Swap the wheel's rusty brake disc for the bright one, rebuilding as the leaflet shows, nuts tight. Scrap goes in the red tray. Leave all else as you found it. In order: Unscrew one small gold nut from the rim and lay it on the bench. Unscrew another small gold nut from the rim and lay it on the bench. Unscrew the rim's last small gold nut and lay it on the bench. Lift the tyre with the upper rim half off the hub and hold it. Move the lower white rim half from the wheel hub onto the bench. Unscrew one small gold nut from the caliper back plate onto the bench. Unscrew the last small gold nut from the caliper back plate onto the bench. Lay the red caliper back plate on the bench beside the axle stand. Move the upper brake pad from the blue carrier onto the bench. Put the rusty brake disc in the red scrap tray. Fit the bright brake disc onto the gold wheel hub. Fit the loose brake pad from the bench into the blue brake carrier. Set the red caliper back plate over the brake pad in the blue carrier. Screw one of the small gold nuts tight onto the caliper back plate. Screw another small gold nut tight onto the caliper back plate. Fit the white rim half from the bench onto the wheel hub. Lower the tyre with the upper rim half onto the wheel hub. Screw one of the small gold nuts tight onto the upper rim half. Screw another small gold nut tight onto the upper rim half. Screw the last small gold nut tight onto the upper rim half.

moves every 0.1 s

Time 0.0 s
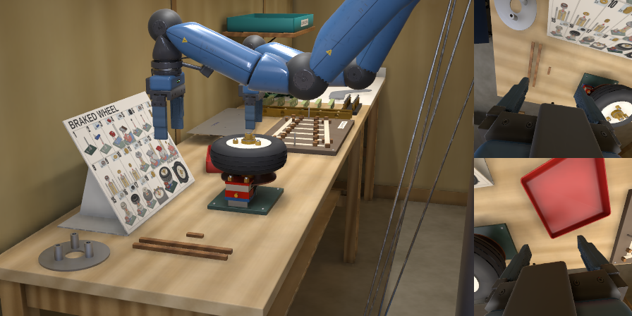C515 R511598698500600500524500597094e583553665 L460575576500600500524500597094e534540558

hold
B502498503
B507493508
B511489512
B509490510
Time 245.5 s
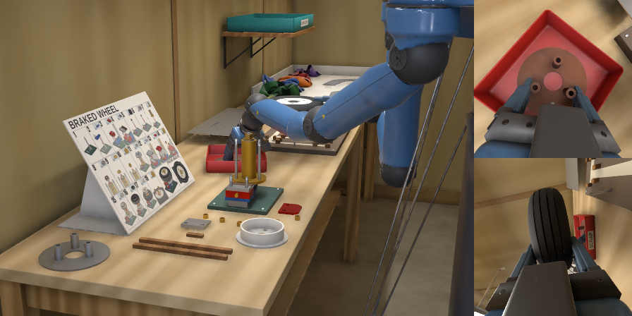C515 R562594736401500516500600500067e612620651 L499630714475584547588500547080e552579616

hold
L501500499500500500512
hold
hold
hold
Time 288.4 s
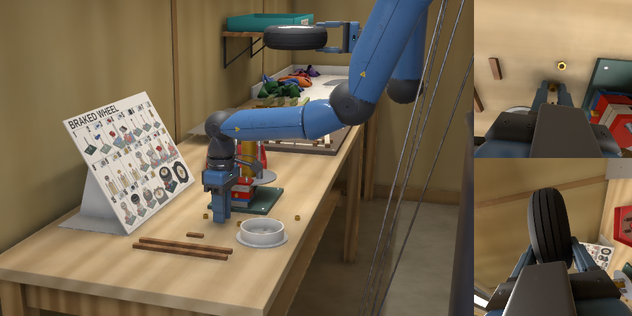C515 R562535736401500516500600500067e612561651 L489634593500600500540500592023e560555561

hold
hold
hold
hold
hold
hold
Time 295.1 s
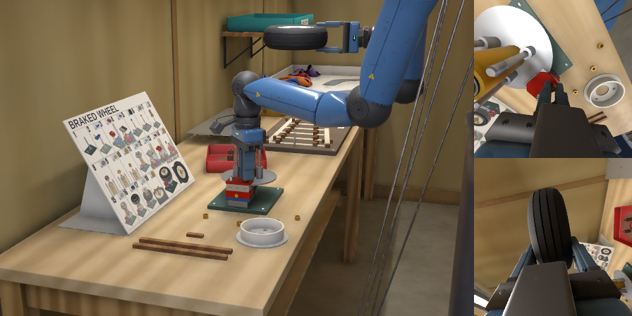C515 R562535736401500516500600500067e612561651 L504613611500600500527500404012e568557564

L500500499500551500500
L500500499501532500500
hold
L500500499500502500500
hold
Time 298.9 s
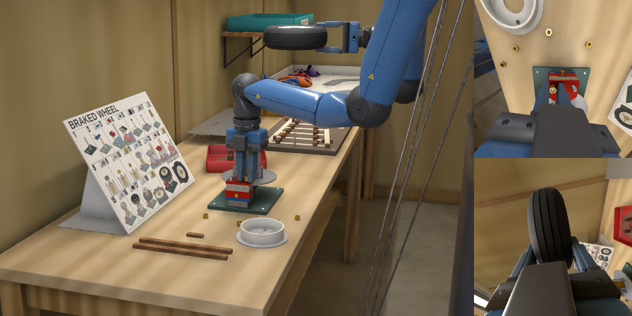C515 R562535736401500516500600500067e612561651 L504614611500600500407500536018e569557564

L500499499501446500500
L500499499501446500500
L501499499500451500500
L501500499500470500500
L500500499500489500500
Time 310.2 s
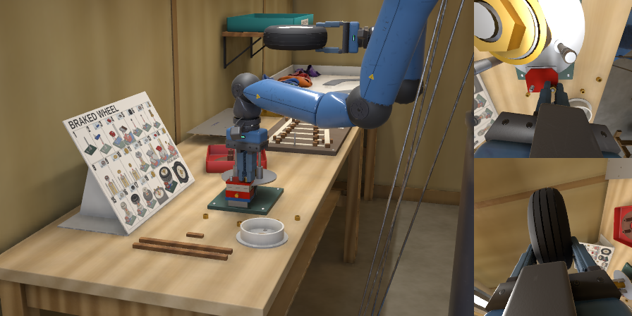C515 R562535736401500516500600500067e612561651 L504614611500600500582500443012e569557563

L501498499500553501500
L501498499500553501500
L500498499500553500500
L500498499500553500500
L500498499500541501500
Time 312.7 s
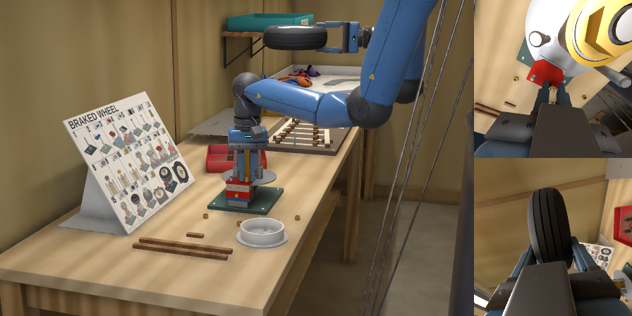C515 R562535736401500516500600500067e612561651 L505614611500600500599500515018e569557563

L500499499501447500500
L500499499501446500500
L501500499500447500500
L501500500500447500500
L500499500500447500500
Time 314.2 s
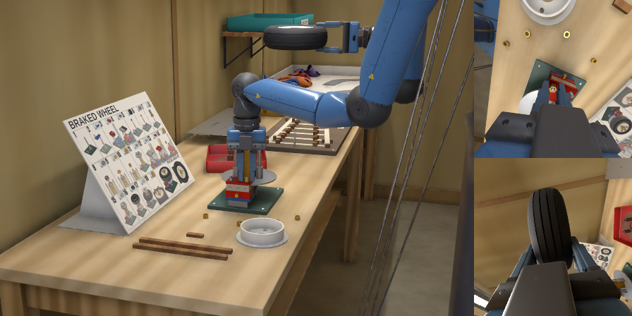C515 R562535736401500516500600500067e612561651 L504614611500600500400500497018e569557564

L501499499501451500500
L500499499500469500500
hold
L501500499500498500500
L501500499500500500482
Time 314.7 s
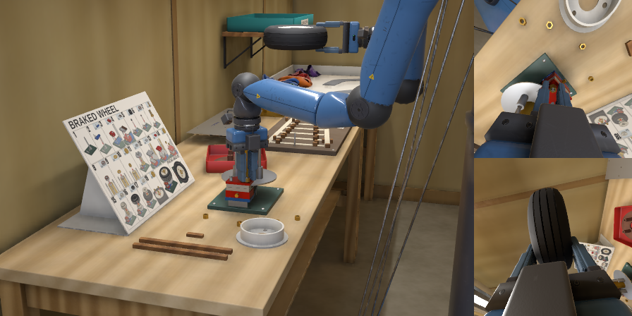C515 R562535736401500516500600500067e612561651 L505614611500600500409500460018e569557563

hold
hold
hold
hold
hold
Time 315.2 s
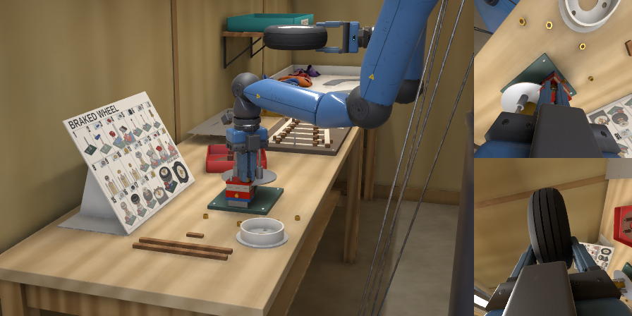C515 R562535735401500516500600500067e612561651 L504614611500600500408500460012e569557563

L501499500500504500500
L501499500500522500500
L501499500500542500500
L501499500500551500500
L501499500501553500500
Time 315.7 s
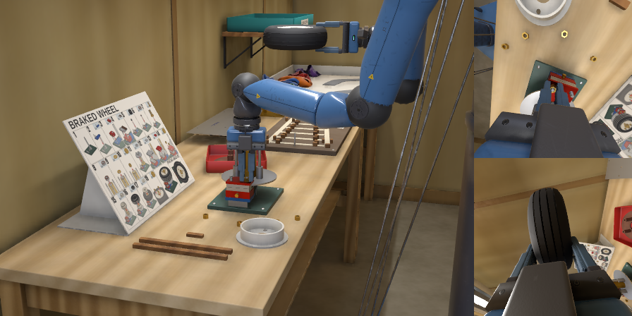C515 R562535735401500516500600500067e612561651 L504614611500600500402500521012e569557563

L501499500501553500500
L501499500500553500500
L501499500500554500500
L501499500500554500500
L501499499501553500500
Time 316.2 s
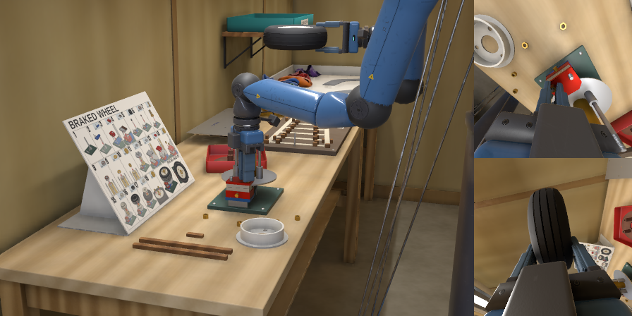C515 R562535735401500516500600500067e612561651 L504614611500600500466500594012e569557563

L502499499501553500500
L502499499500553500500
L502499499500553500500
L502499499500553500500
L502499499500553500500
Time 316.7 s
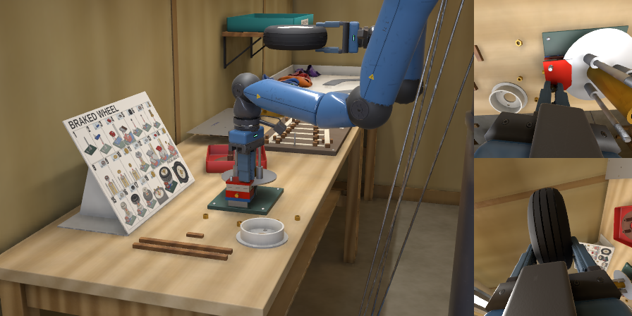C515 R562535736401500516500600500067e612561651 L504614611500600500561500579012e569557563

L501499499500553500500
L501499499500553500500
L501498499500553500500
L501498498500553500500
L501498498500554500500
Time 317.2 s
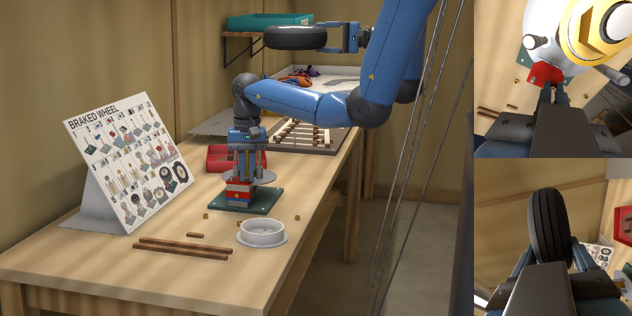C515 R562535736401500516500600500067e612561651 L504614611500600500600500490012e569557563

L501498498500553500500
L501498498500553500500
L501498498500553500500
L501498499500553500500
L500498499500553500500
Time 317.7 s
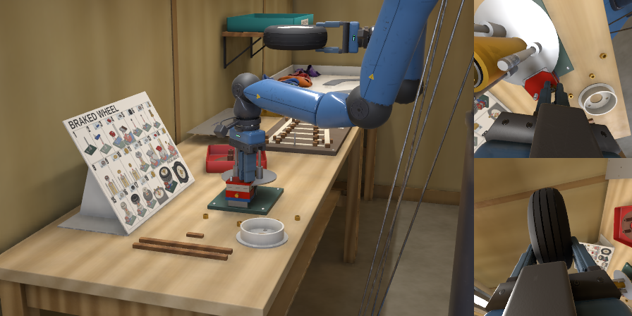C515 R562535736401500516500600500067e612561651 L505614611500600500545500411012e569557563

L500498499500553500500
L500498499500550501500
L501498499500531500500
L501498499500511500500
hold
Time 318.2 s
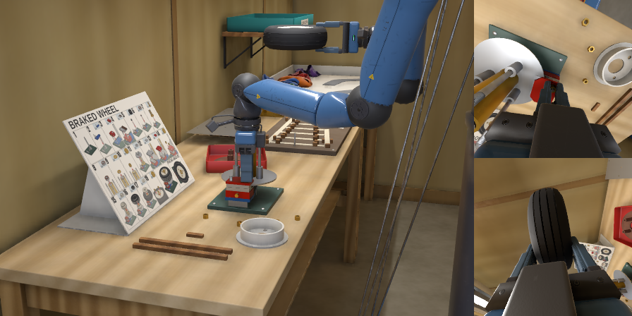C515 R562535736401500516500600500067e612561651 L504614611500600500488500401012e569557563

hold
L501498499500499500510
L501498499500500500506
L500498499500500500500
hold
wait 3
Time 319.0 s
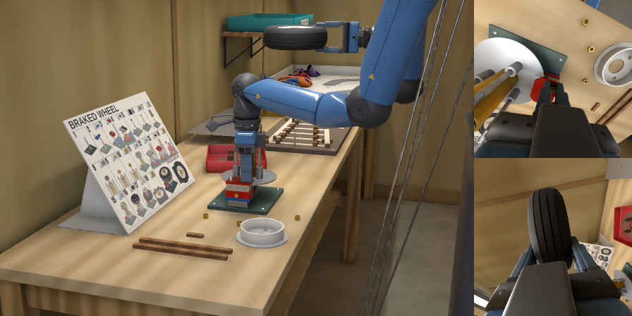C515 R562535736401500516500600500067e612561651 L504614611500600500489500401018e569557563

hold
L501500499500496500500
L501500499500478500500
L501500499500458500500
L501499499500449500500
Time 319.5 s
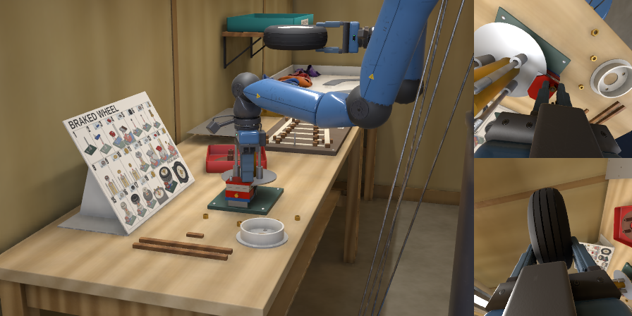C515 R562535736401500516500600500067e612561651 L504614611500600500522500402018e569557563

L501499499500447500500
L501500499500447500500
L501500499500447500500
L500499499500447500500
L500499500500446500500
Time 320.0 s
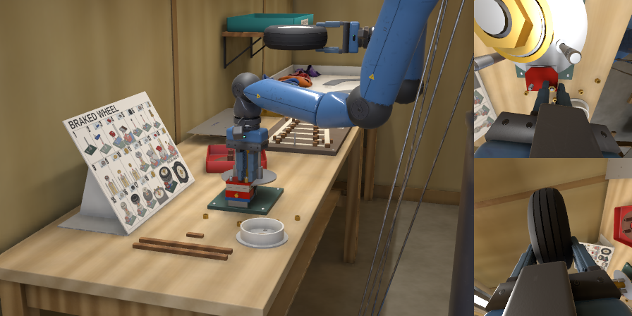C515 R562535736401500516500600500067e612561651 L505614611500600500594500466018e569557563

L500499500500446500500
L501500499500447500500
L501500499500447500500
L501499499500447500500
L500499499500447500500
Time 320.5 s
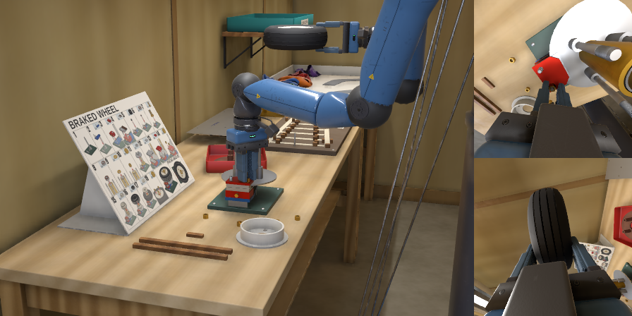C515 R562535736401500516500600500067e612561651 L505614611500600500579500561018e569557563

L500499499500447500500
L500499499500447500500
L501500499500447500500
L501500499500447501500
L501499499500447501500
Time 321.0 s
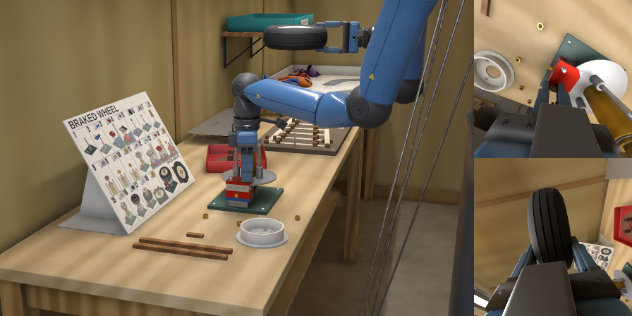C515 R562535736401500516500600500067e612561651 L505614611500600500491500600018e569557563

L500499500500447500500
L500500499501447500500
L500500499501447500500
L501499499500447500500
L501499499500447500500
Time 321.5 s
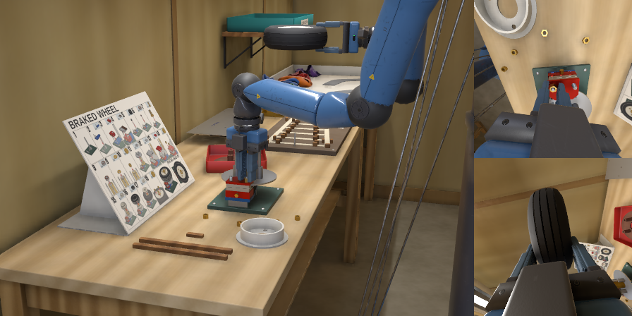C515 R562535736401500516500600500067e612561651 L504614611500600500411500545018e569557563

L501499499500447500500
L500499499500446500500
L500499500500450500500
L500500500500469500500
hold
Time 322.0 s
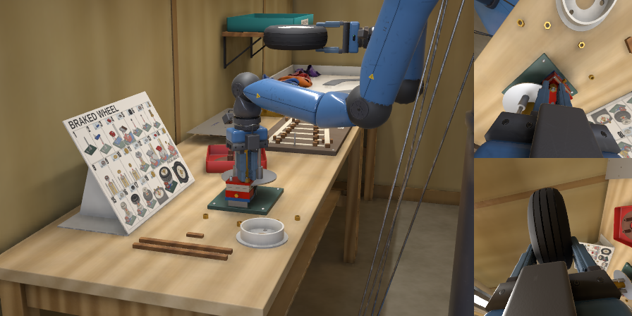C515 R562535736401500516500600500067e612561651 L504614611500600500408500461018e569557564

hold
L501499499500500500482
hold
hold
hold
hold
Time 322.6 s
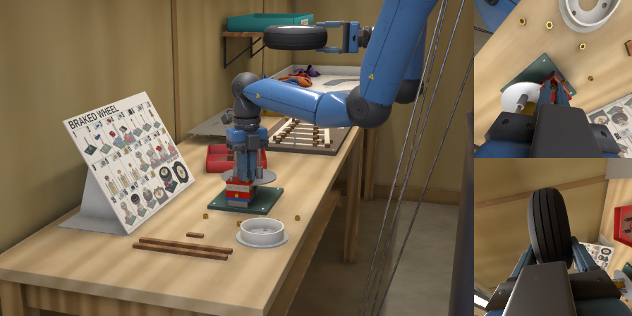C515 R562535735401500516500600500067e612561651 L504614611500600500408500460012e569557564

hold
L501500499501504500500
L501500499501522500500
L501500499500541500500
L501500499500549500500
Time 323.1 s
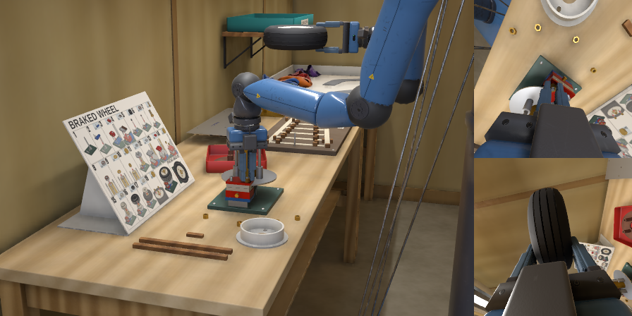C515 R562535736401500516500600500067e612561651 L504614611500600500400500491012e569557563

L501500499500551500500
L501500499500551500500
L501500499500551500500
L501500499500551500500
L501500499500551500500
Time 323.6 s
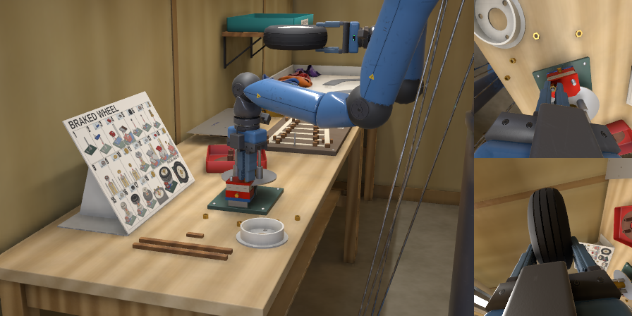C515 R562535736401500516500600500067e612561651 L504614611500600500436500577012e569557563

L501500499500551500500
L501500499500551500500
L501499499500551500500
L501499499500551500500
L501499499500551500500
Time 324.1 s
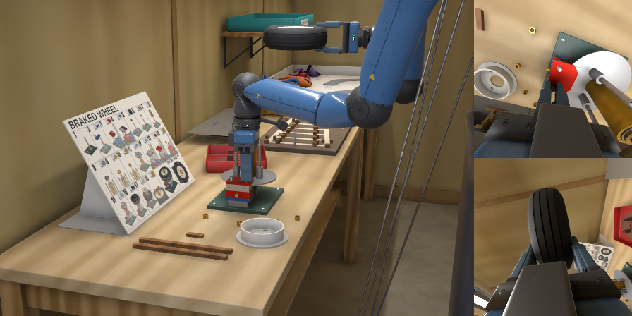C515 R562535736401500516500600500067e612561651 L504614611500600500527500596012e569557563

L501499499500551500500
L501499499500551500500
L501499499500551500500
L501499499500551500500
L501499499500551500500
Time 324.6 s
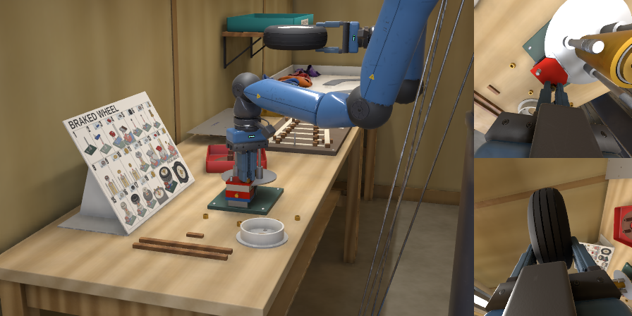C515 R562535736401500516500600500067e612561651 L504614611500600500594500533012e569557563

L501499499500551500500
L501499499500551500500
L501499499500551500500
L501499499500551500500
L501499499500551500500
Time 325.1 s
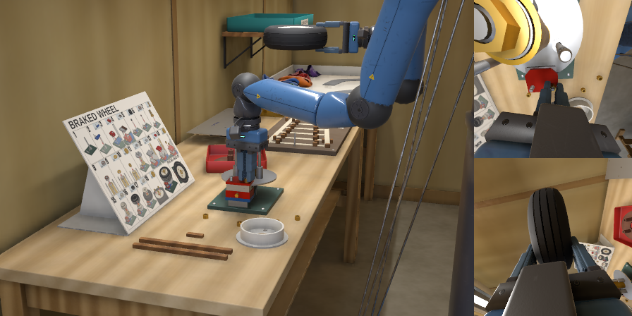C515 R562535736401500516500600500067e612561651 L504614611500600500581500441012e569557563

L501499499500548500500
L501499499500531500500
L501499499500512500500
hold
hold
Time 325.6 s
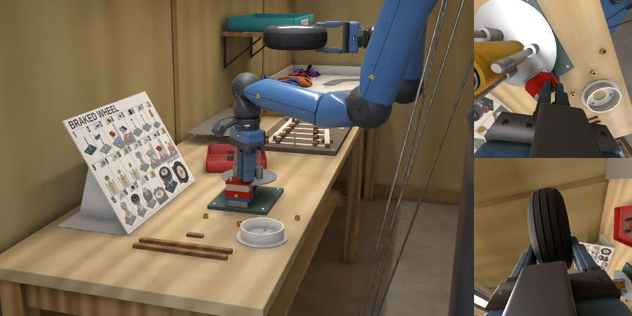C515 R562535736401500516500600500067e612561651 L504614611500600500547500412013e569557563

L501499499500501500510
hold
hold
hold
hold
hold
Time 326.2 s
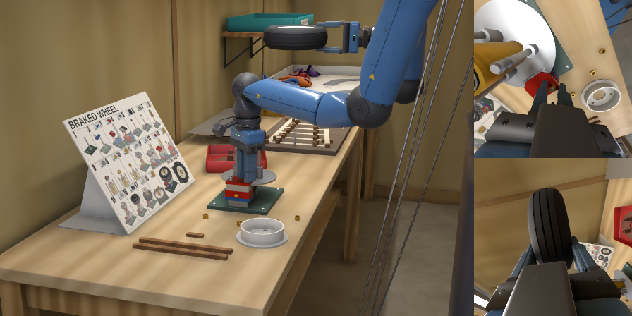C515 R562535736401500516500600500067e612561651 L504614611500600500546500411023e569557563

hold
hold
L500501499
hold
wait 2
L500491499500496500500
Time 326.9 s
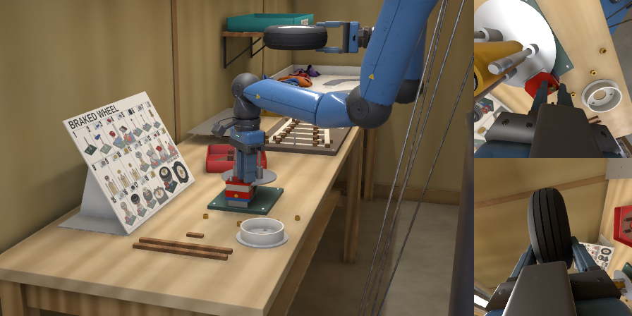C515 R562535736401500516500600500067e612561651 L504614611500600500546500411023e569557563

L499483499500490500500
L495482497500480500500
L491486494500470500500
L486490492500462500500
L483494491500457500500
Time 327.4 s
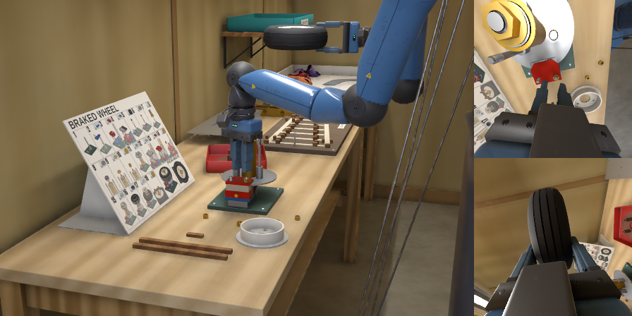C515 R562535736401500516500600500067e612561651 L500606609500600500580500440023e566556564

L479497490500454500500
L478500489500452500500
L478503489500451500500
L480505489500452500500
L482506490500452500500
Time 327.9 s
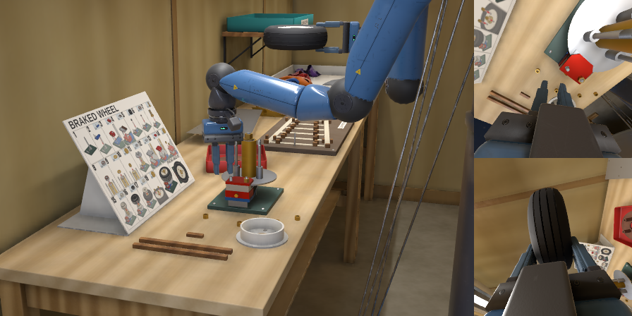C515 R562535736401500516500600500067e612561651 L488607604500600500597499526023e558554565

L484509491500452501500
L485513492500452501500
L486517492500452500500
L488520494500455500500
L491521495500459500500
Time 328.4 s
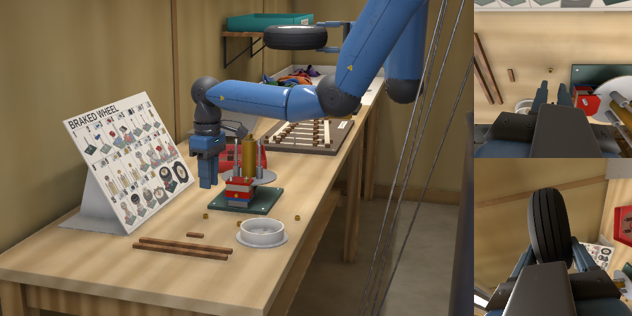C515 R562535736401500516500600500067e612561651 L480616600500600500540500591023e552551566

L495521496500465500500
L497519498500472501500
L499515499500479501500
L500510499500485500500
L501504499500492500500
